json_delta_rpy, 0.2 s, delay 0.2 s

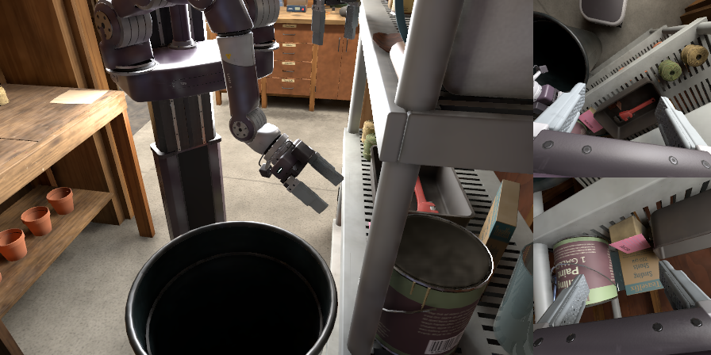R 570 30 140, 73 42 -54, -47 88 4, 94. L 350 222 393, 0 0 -100, 0 100 0, 94. Camera 1012 -427 583, -69 47 -55, 57 82 -1

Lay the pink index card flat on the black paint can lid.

{"right": {"position": {"x": 14.6, "y": 7.9, "z": -12.3}, "rotation": {"roll": 0.1, "pitch": -1.8, "yaw": 1.4}}}
